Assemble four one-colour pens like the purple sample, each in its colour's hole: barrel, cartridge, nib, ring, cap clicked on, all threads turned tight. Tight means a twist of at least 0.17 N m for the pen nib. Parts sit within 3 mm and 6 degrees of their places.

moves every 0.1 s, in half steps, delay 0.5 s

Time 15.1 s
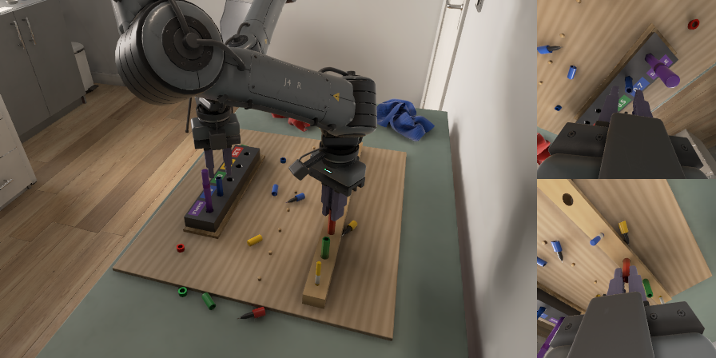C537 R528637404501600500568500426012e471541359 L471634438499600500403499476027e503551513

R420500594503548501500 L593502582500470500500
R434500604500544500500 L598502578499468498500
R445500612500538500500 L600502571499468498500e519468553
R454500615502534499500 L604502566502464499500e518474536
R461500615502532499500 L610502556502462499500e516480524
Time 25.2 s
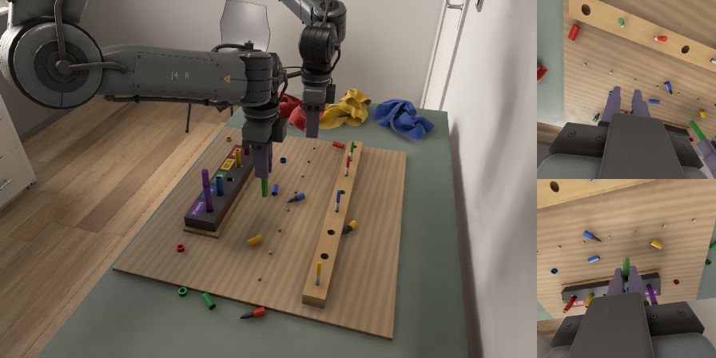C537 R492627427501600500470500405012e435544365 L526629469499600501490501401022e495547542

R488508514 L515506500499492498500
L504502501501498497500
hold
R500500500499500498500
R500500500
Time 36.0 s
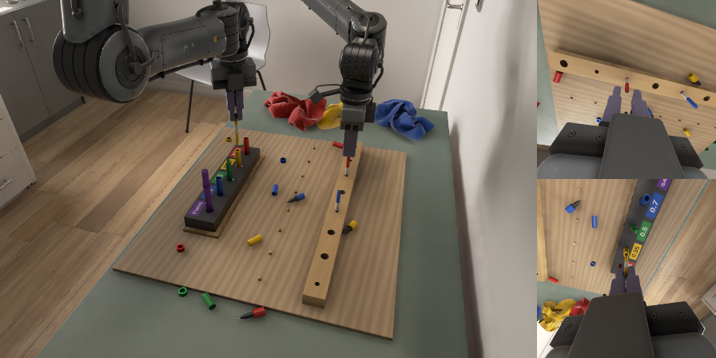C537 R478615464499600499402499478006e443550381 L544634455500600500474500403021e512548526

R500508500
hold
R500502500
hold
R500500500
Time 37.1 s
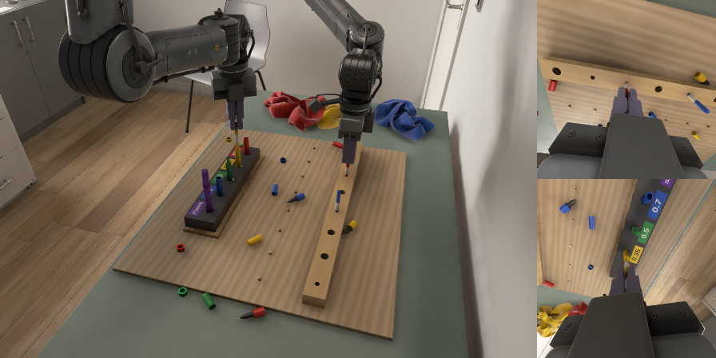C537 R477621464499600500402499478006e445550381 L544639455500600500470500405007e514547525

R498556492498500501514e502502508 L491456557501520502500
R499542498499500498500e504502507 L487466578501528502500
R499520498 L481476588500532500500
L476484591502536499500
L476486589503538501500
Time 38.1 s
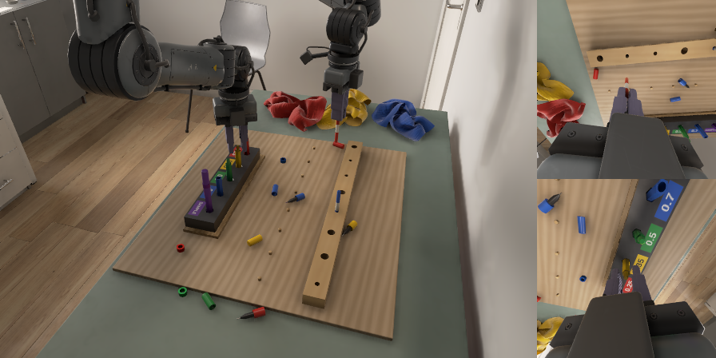C537 R477636464499600499402499478021e447551385 L539621478501600500442501418007e506545544

R544456467500506500500 L432486536500558500500
R565474448500510500500 L424486511500556500500
R585492436500512500500 L422486491500554500500
R591500430500512500500 L422488472500552500500
R594502431499512498500 L422488459500548500500
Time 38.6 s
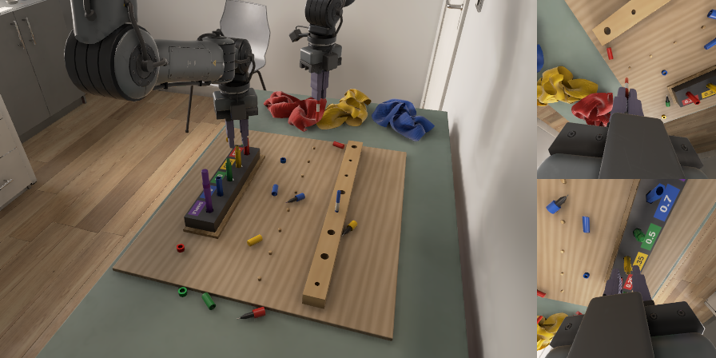C537 R479631463500600499402500479021e446551383 L528618499501600500413501451007e504531568

R591504430499512498500 L424490451500542500500
R591504430500512500500 L428490445500540500500
R592504431500512500500e531508526 L432492444500538500500
R590506434499512498500e543506518 L439496446500532500500
R583506438499510498500 L449498451501526502500
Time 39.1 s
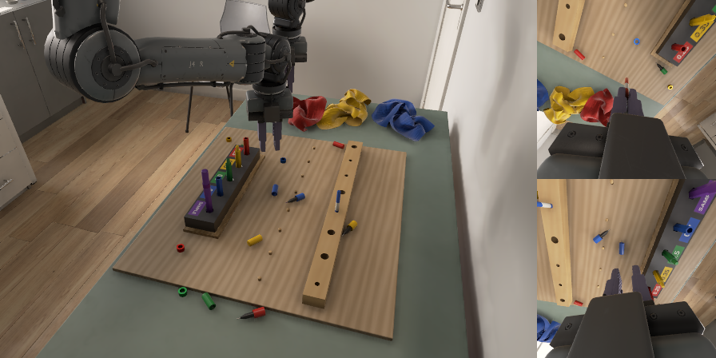C537 R500626447499600500401499489021e440550383 L507614498501600500400501502007e502523576

R564508451500508500500 L458500461501522502500
R544512467498506501500 L469506474500516500500
R528514481497504499500 L484508484500508500500
R513508489499502498500 L494506494
hold
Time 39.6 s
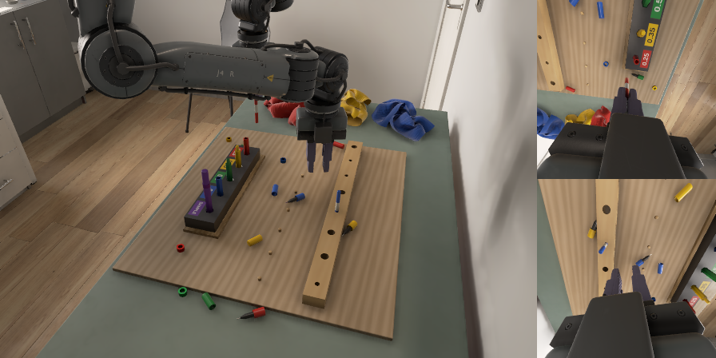C537 R525628428500600500400500500021e445552390 L488612483501600500407501537007e502532567

L500500500
L503500501499502498500
L500500500
L500500500500500500500
hold
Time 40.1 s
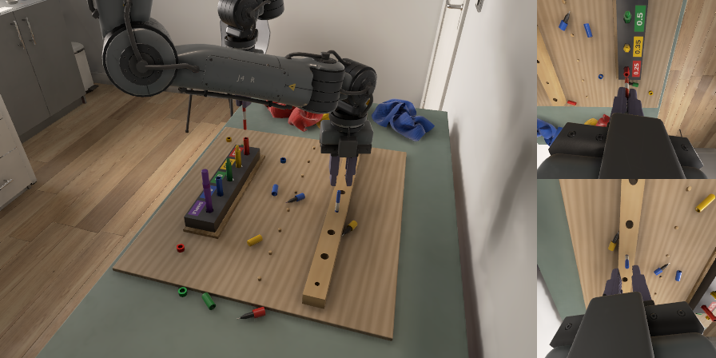C537 R534631421500600500400500504021e453552392 L482613478500600500411500546007e501538559

hold
hold
hold
hold
L501498497
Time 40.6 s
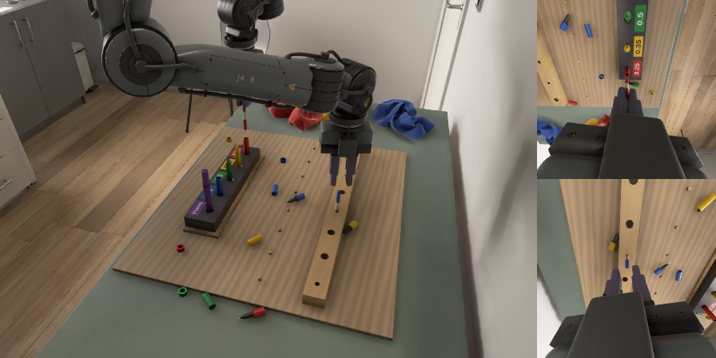C537 R534630421500600500400500504021e452552392 L482613478501600500411501546007e503537559

hold
L500500500
hold
hold
R500510500 L500506500
R498520501 L500514500
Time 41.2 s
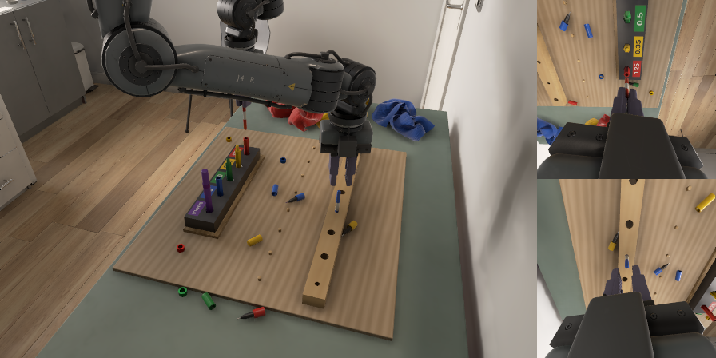C537 R534630421500600500400500504021e452552391 L482613478501600500411501546007e502538559

R499524498 L502520499
R499528498 L500520500
R500526500 L500518500
R500520500500500500479 L498516501
R500514500 L500512500
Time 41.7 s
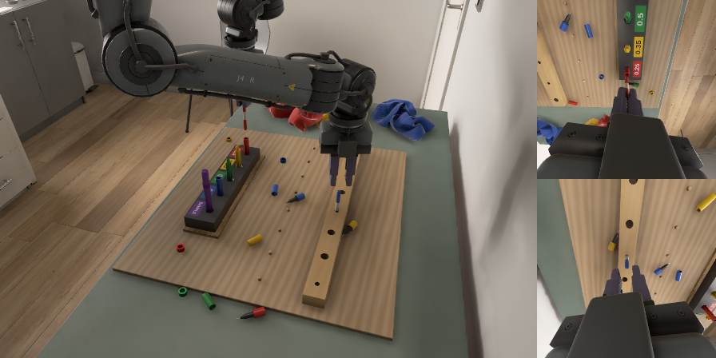C537 R534631421500600500400500504021e453552391 L482613478501600500411501546007e503538559

R500508500 L500510500
L500508500
L500508500
R500500500
hold
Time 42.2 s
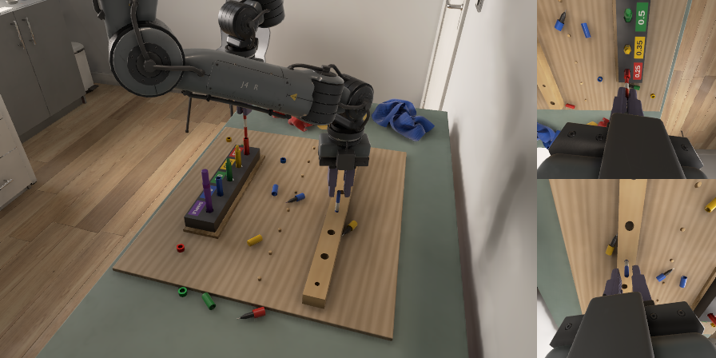C537 R534638421500600499400500504021e455552391 L482618478501600500411501546007e510537556

hold
hold
hold
R500488500 L500516500
R500474500 L500534500
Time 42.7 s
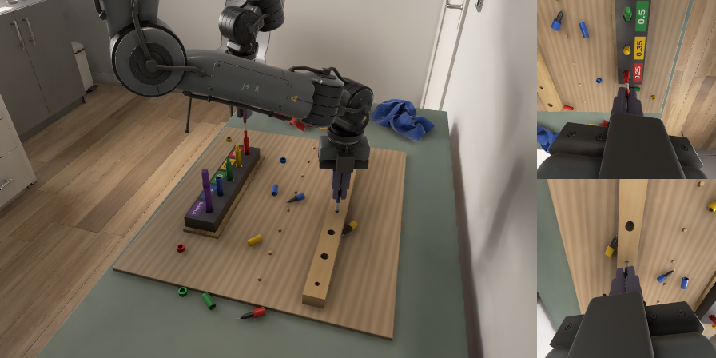C537 R534639421500600499400500504006e455552391 L482621478501600500411501546007e512537555

R500460500 L499546498e531502473
R496450501 L500548500e527504473
R484448503 L501544502
R470452505500502500500 L498536501500500500514
R452462509 L500526500
R441472512501502502500 L500516500
R436480516501502502500
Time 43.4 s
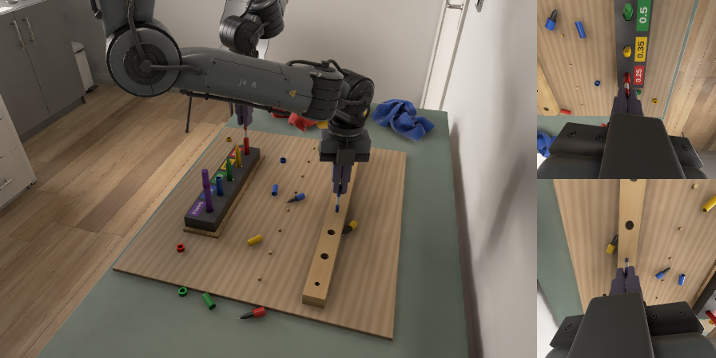C537 R534634421500600500400500504006e453552391 L482627478501600500411501546007e517538551

R433484515500502500500
R433486515500504500500
R433488515 L499498498
R435488514500502500500 L500484500
R435486514500502500500 L499468503500496500503
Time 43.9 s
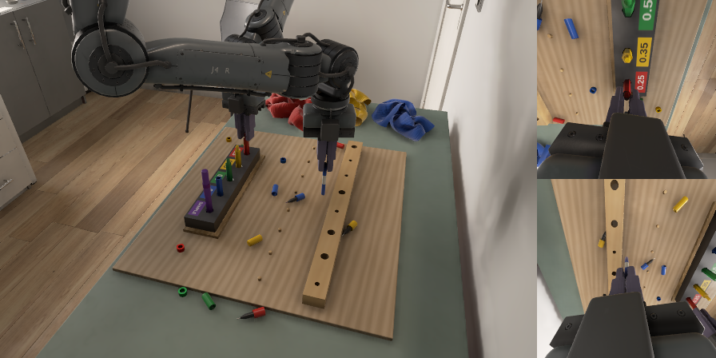C537 R524622423500600500400500505006e441551391 L482636478501600500411501546020e519539547

R433486515500502500500 L497464511500478500500
R433488515500502500500 L495472523500456500500
R433488515500502500500 L491496530498434501500
R434486517500504500500 L489520537500420500500
R437488513 L488530542500414500500
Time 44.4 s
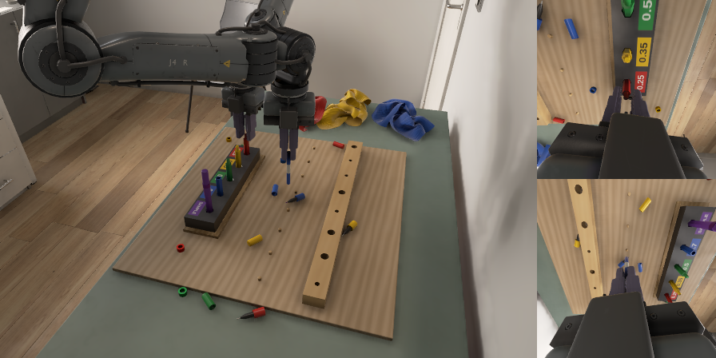C537 R505618427500600500400500508006e428548383 L482635478501600500411501546021e519539548

R439490513 L488532542498414501500e468490531
R445490513500502500500 L490534543500414500500e463492528
R451492511 L490534541500416500500e455494524
R458498507 L490532535500428500500
R469502508501502502500 L492528528500442500500
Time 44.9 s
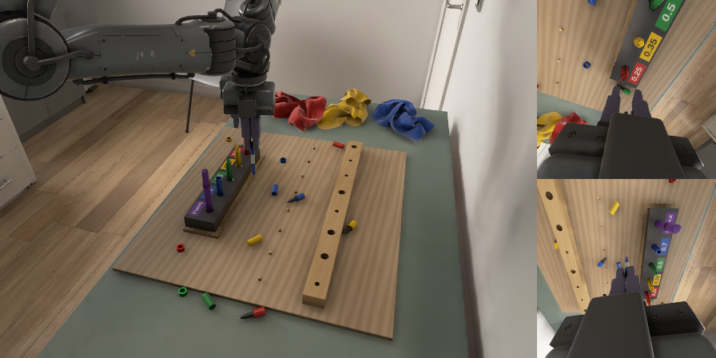C537 R486614431501600500401501511006e423542368 L480631485501600500400501499024e513536558

R480504504 L495526518500458500500
R487506504 L495522512500476500500
L499512504499490498500
R500502500
L500500500
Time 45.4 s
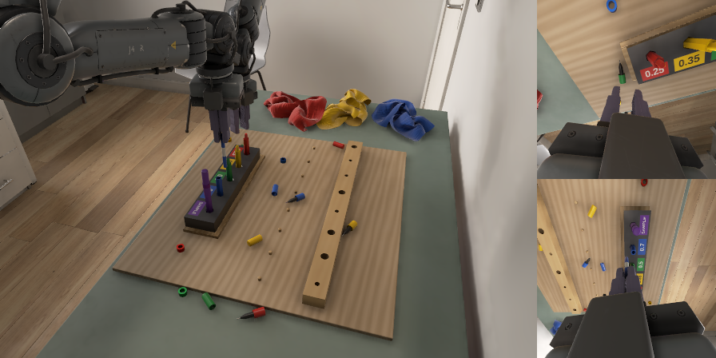C537 R472611434501600499401501512006e431539355 L477640496500600500431500428024e502533565

hold
L499502498
R498506501 L499512498500496500500
R497514499 L501524497500494500500
R499520498 L502532499500494500500
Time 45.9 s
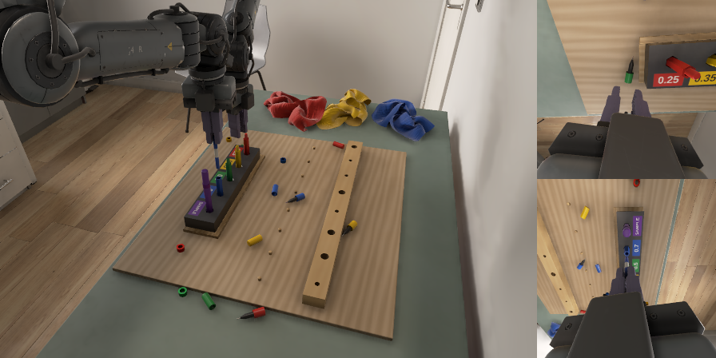C537 R469613435500600499401500513006e432538354 L476645499500600500448501414024e497534566

R500520500 L502534499
R501518502 L500530500
R500516500e500504506 L500526500500500500477
R499512498e495502506 L499518498
R499510498e495502506 L500512500
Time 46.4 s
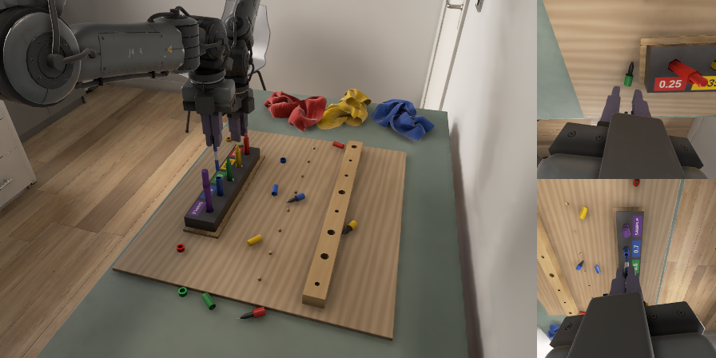C537 R468615435500600499401500513006e432538354 L476649498501600500451501413024e496535565

R499510498e498502507
R499508498e497502505
Re499502504 L505512509
R502500499
hold
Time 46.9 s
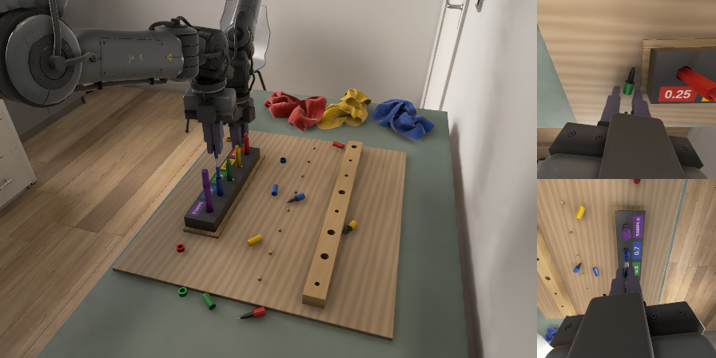C537 R468619435500600500401500513006e432539356 L476655498501600499451500413022e494537561

hold
R501516502e495504510 L505498509
R501534502e488506521 L504484507503500501500
R499544503e486506523 L503464497499504503500
R499548498e492508521 L507454489497510503500
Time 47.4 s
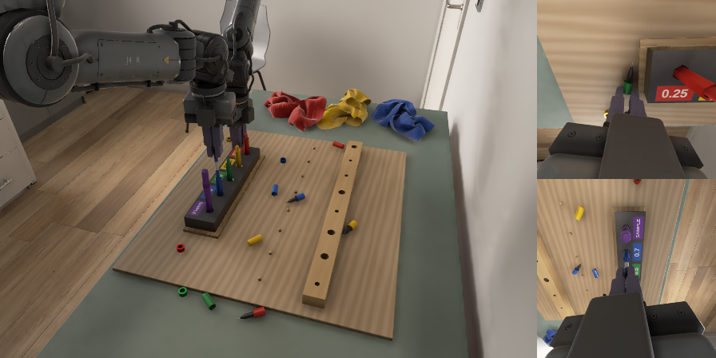C537 R468621435500600499401500513006e431539357 L476655497501600499451499413013e494538561

R501544497e495508518 L516446478493520504500
R498556494497500499514e498508520 L521442473489528505500
R498550494e501508516 L525442465486534509500
R500518500500500500500e502504506 L525442459484538509500
R501506497e503500501 L529446453482540508500
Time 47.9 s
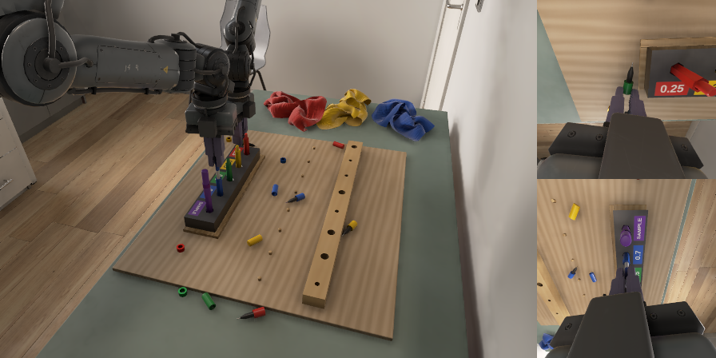C537 R468627435500600500401500513006e428541361 L477649497499600499449499414013e495536563

Re500498500 L529448453479540507500
L529452453478542505500
R500496500 L531458452478544503500
R500482500 L533462450475544501500
R502466499502498499508 L534466447473544502500
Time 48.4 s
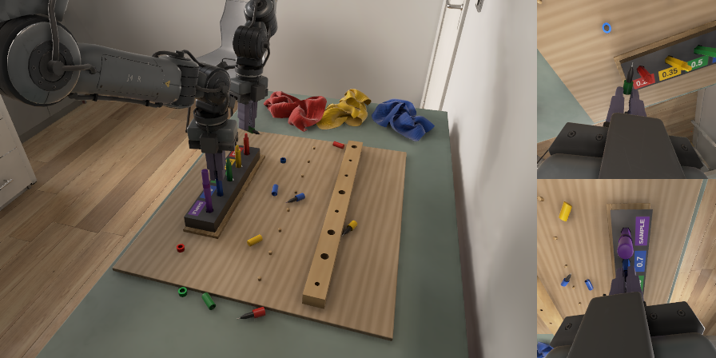C537 R468636435500600499401500513010e428542364 L483634488491599488426485434013e503531568

R513448500506488494500 L534472447471546501500
R529438499513474488500 L533478446470546499500
R549442497522458476500e503470442 L535486445467544496500e540500475
R561450495528446468500e512462431 L535492445465544494500
R570454495527440460500 L537498444464542492500
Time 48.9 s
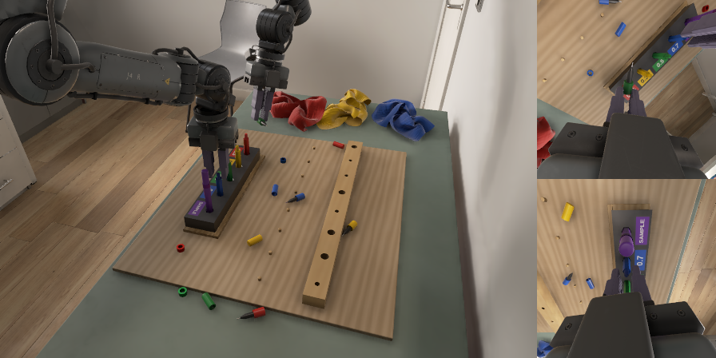C537 R468633435500600499401500513027e428542364 L492621474480594472407473475013e513529567

R568456497526440456500 L536502447464540492500
R566456498521442454500 L531506451466536492500
R566456498518448450500 L528506456470532491500
R558464499515456453500 L522506462474526491500
R548472500512466458500 L515504468479518492500
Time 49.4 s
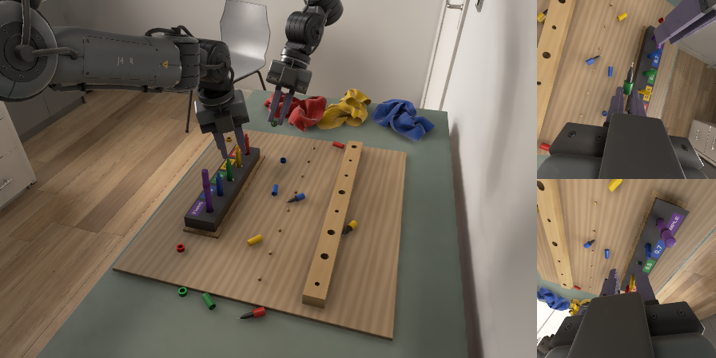C537 R480618434518596520405522479029e429535350 L501617459467584456406476525013e524529560

R537484503507476470500 L508500479486512494500
R525496505503486482500 L502498487493506498500
R514500506501494491500 L501498491497502499500
R503500501501500497500
hold
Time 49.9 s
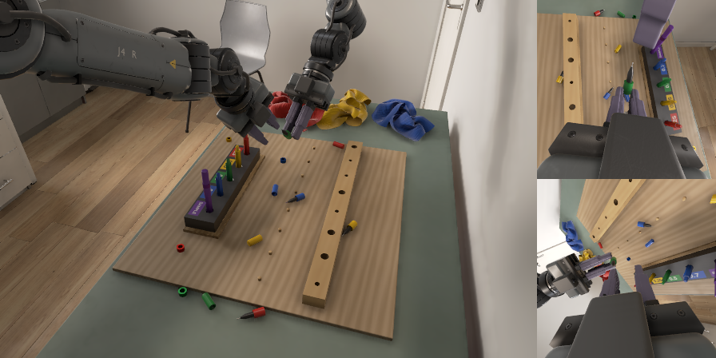C537 R498607433539577550444563446029e435525336 L509618447458572445418495557013e530531551

hold
R507512508501500502500
R513522515499498504500
R517526522 L501500502
R517530520
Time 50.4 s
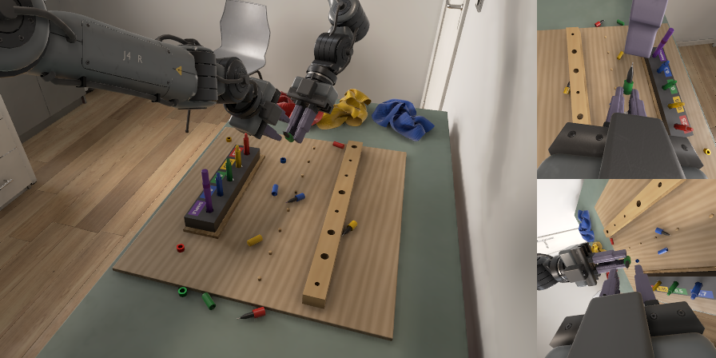C537 R502606434543571556457571444029e437524335 L510618444457570443420500560013e531532548

R512528519
R512522517500500500471
R508514512
R504508507
R503504503
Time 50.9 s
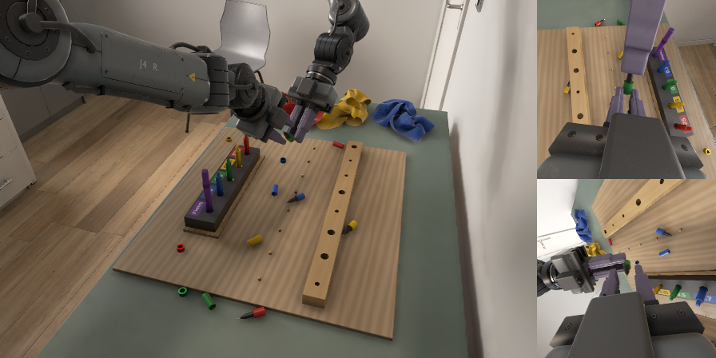C537 R505610438542571556456570443029e439528339 L510618444457570443420500560013e531532548

hold
hold
L499498498500502500515
hold
hold
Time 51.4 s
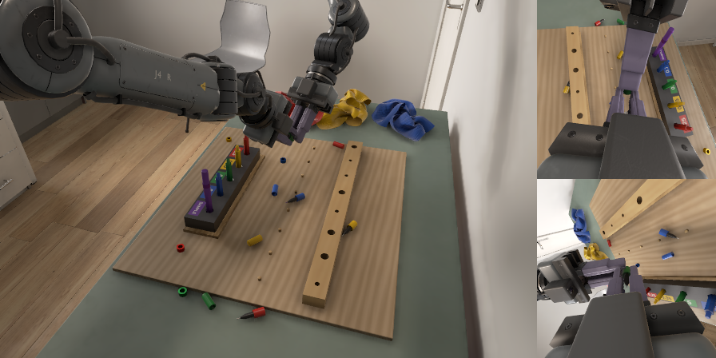C537 R508615441542571556456570443014e441532343 L510618444457570443420500560013e531532548

L497498499
hold
hold
hold
hold
hold
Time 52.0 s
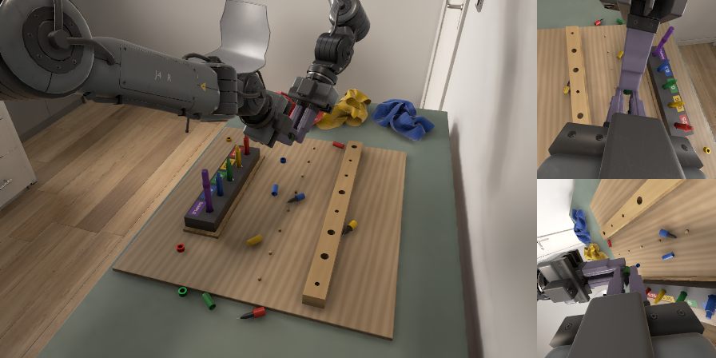C537 R508615441542571556456570444013e441533343 L510618444457570444421500561013e531532548

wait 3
R497496497 L507500508
R493488490 L515500522
R485482486492490494500 L525500532
R478478484481474485500e504478474 L525502534503500495500
R473484487469456474500e511480476 L526504536509504489500
R474494496460442466500 L523504535514508483500
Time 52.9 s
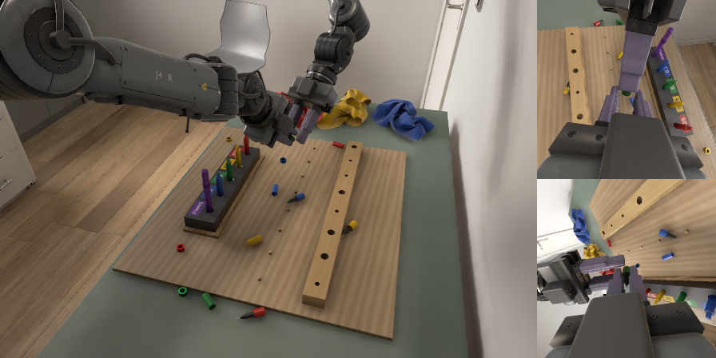C537 R508615441542571556456570443013e442533344 L510618444457570444421500561028e531532548

R476500503455432464500 L522504531518510478500
R475506508455428464500 L517504528519512475500
R478508509455426464500 L516504524521512474500
R478508511456422466500e535506506 L516502524521514474500
R478510509456422468500e542506506 L515502522521514474500
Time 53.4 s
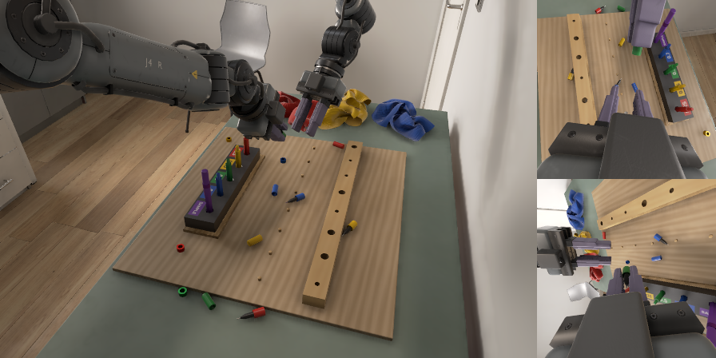C537 R502610438539576553484562423013e442528338 L517618453460575448422502563028e533528552

R480510508459420471500 L515502522524514476500
R476510510460418473500 L513502523524514478500
R478508509463418474500 L515502522523514478500
R478510511463418476500e555506514 L513500521521512481500
R478510511464416480500e562506518 L514502519518510484500
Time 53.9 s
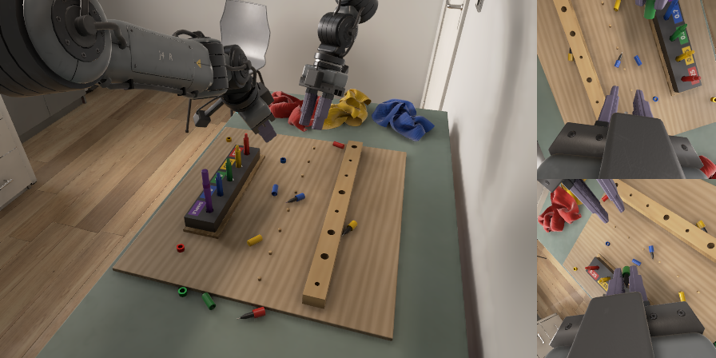C537 R496612440531584543558519421013e448529338 L522619461475591468431507572028e537525552

R480510510467414481500e563504520 L513504515515510487500
R478510509467412483500e562504525 L508506512513508489500
R475508508471412486500e562504531 L505508509510504493500
R478508509471412488500 L502510508507502496500
R478510511472412490500 L501508504503502497500
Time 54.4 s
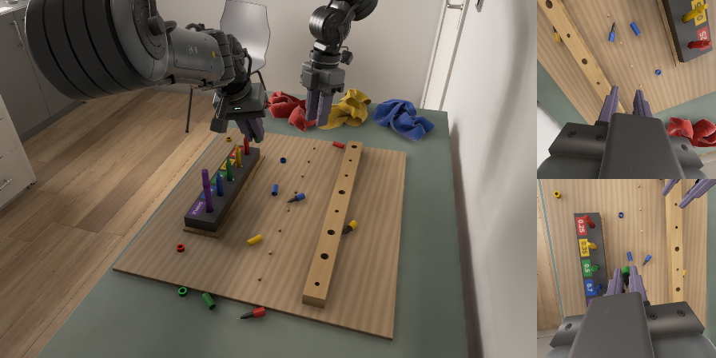C537 R489615443523592532597479488013e461531341 L525619466492599490442504581028e541526545

R476508512475410493500
R478508509477410495500
R479510507478410496500
R476510510479408500500
R476510510480408502500
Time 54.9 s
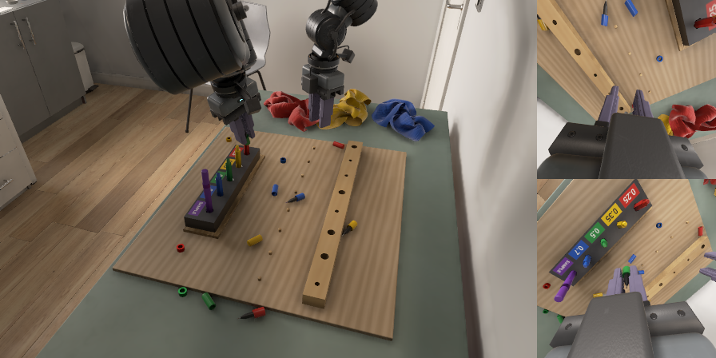C537 R484617445515597521566475570013e478532349 L527622469500600500447500585028e542527540

R480512508482414503500e544502574
R482512508487426504500e542496567
R485512505491442505500
R489514504493460504500
R494510502497478503500
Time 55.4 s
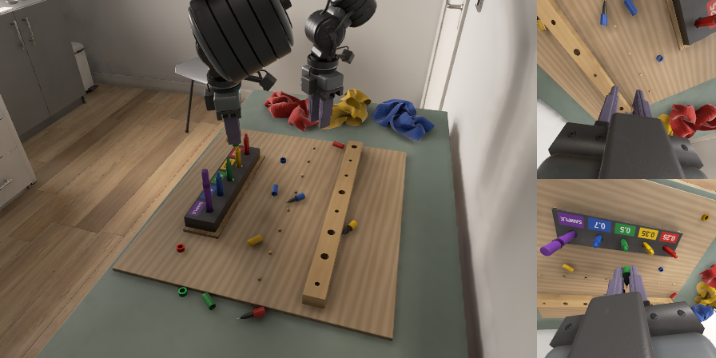C537 R477620448505599509484492598013e490535365 L527622469500600500447500585028e542528540

R496504501
R499502498500498500500
hold
hold
R499506498501502497500
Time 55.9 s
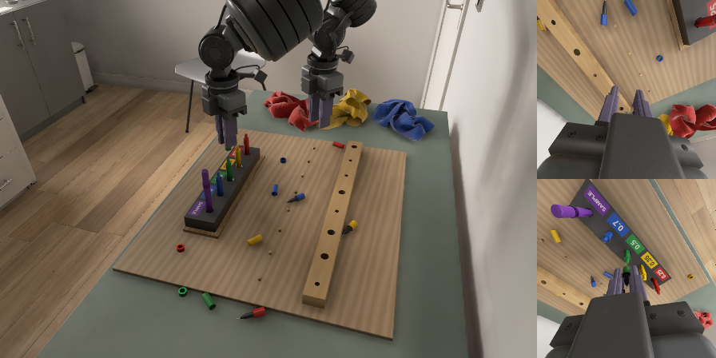C537 R473623449500600500433500575013e500535380 L527622469500600500447500585028e542528540

R497512497501502496500
R497518497501500496500
R499520503
R501518502
R500516500
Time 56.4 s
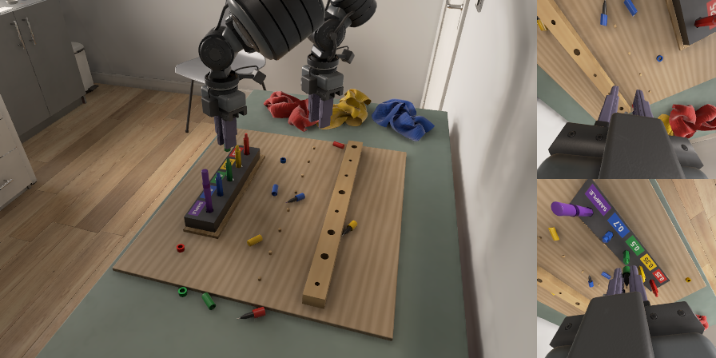C537 R473624449500600500432500573013e500534381 L527622469500600500447500585028e542528540

R500512500
R500510500
R500508500
R500508500
hold
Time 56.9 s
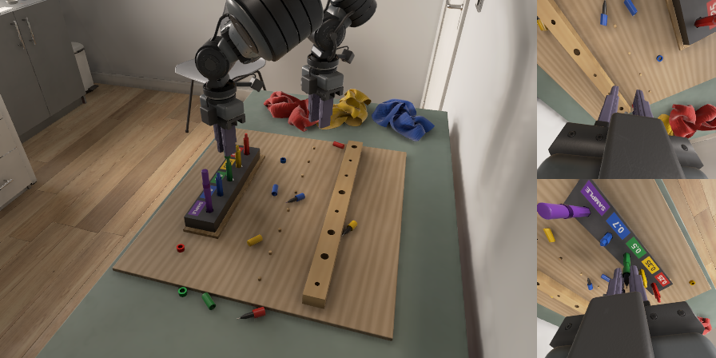C537 R473629449502600500432501574013e500535381 L527622469500600500447500585028e542528540

hold
hold
R500504500500526500500
R498508501500556500500
R496510499500582500500
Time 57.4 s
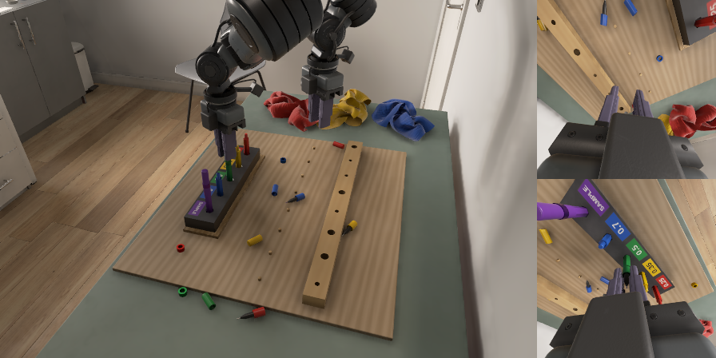C537 R473632449502600500432501573013e500535381 L527622469500600500447500585028e542528540

R499506503500602500500
R501508502500610500500
R500508500500610500500
R500506500502612499500
R500506500502612499500
R500508500500610500500
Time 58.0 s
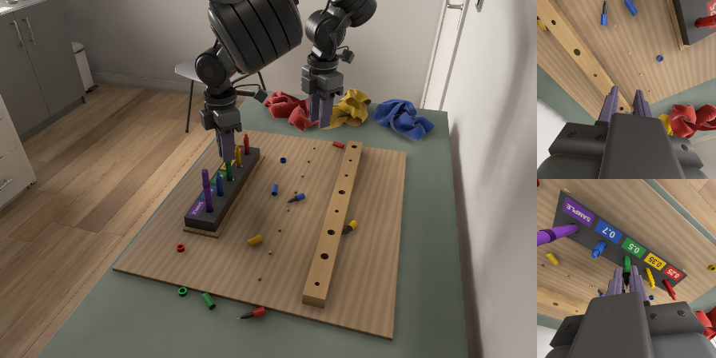C537 R473632449502600499465501594013e492539378 L527622469500600500447500585028e542527540

R501508502500610500500 L500500500
R500508500500612500500
R500508500500612500500
R502508499500612500500
R502508499500612500500
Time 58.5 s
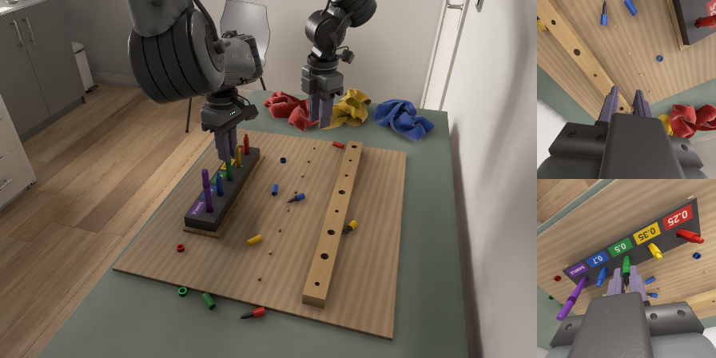C537 R473632449501600498565501576013e468546371 L527622469500600500447500585028e542528540

R499508498500612500500
R499508498500612500500
R499508498500612500500
R499508498500610500500
R499508498500610500500
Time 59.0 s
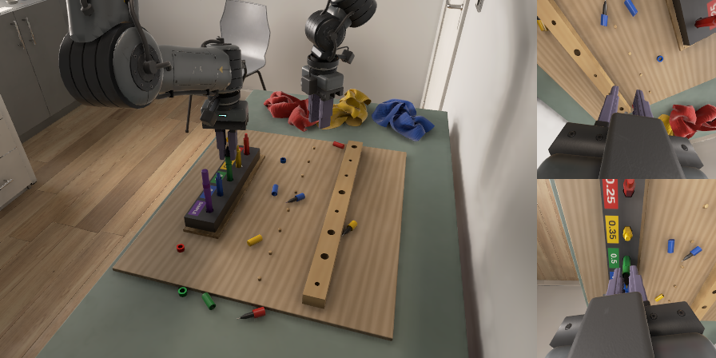C537 R473633450498600498598501480013e449548370 L527622469500600500447500585028e542528540

R499508498500612500500
R499508498500612500500
R499508498500612500500e462496533
R499508498500612500500e462496539
R499508498500612500500e455494552
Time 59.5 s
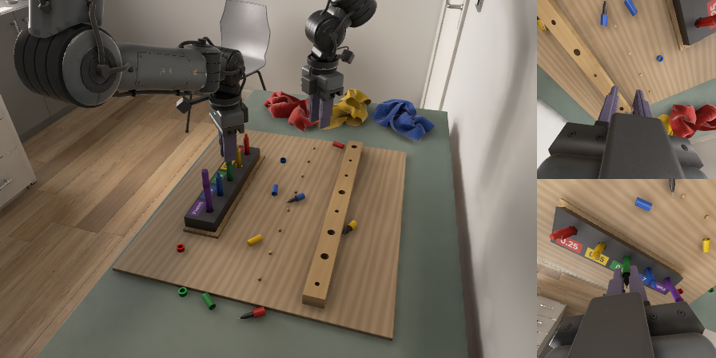C537 R473633449498600501530501405013e435547373 L527622469500600500447500585028e542528540

R499508498497612499500e456492560
R499508498497610499500e454488569
R499508498500610500500e453482578
R497508499500612500500e457478583
R498508501498612501500e462474587
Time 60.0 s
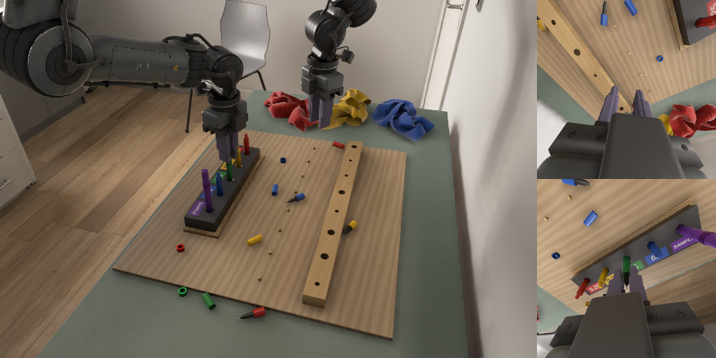C537 R473633449499600503430501428013e423546382 L527622469500600500447500585028e542528540

R498506501498612501500e468470592
R498508501498612501500
R498508501500608500510e482464589
R497508499500590500500e491470570
R497508499498568501500e501484542
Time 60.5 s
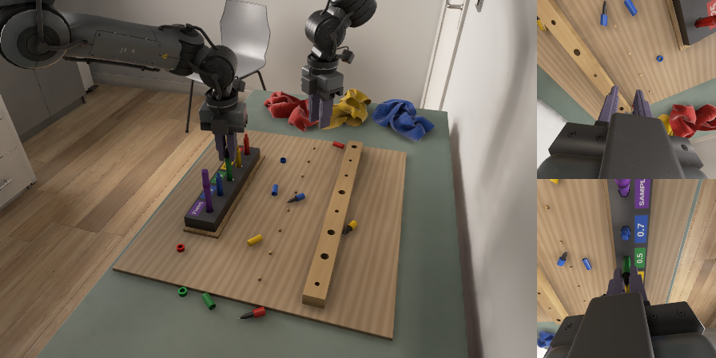C537 R473633449501600502404501526013e411542400 L527622469500600500447500585028e542528540

R498508501498538501500e505496515
hold
R504500501
hold
hold
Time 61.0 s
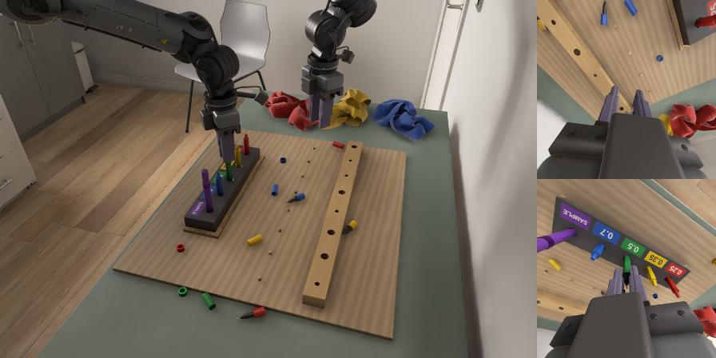C537 R473633449502600500470500595013e404533424 L527622469500600500447500585028e542528540

hold
R500498500500474500500
R500500500500446500500
R501500497500420500500e509528434
R502500499500400500500
